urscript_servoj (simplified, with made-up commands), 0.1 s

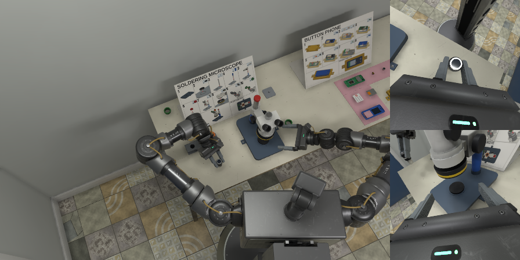R joints 85 47 -111 121 -3 -3 -106, 490 -56 94, 24 89 -38, 97 -25 2, 106. L joints 107 54 -109 121 -68 43 22, 352 259 114, -47 -40 -78, -65 76 0, 30. Torso joints 596. Base. Camera -236 277 1704, 43 6 -90, 1 -100 -6
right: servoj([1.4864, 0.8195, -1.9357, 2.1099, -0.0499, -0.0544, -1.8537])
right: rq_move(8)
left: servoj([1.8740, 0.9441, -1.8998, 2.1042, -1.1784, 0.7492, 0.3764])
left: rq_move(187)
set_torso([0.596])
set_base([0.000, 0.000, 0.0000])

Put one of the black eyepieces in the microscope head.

right: servoj([1.4851, 0.8201, -1.9360, 2.1094, -0.0490, -0.0535, -1.8552])
left: servoj([1.9232, 0.9246, -1.8083, 2.1851, -1.1329, 0.7052, 0.5770])
left: rq_move(212)
set_base([0.000, 0.000, -0.0003])
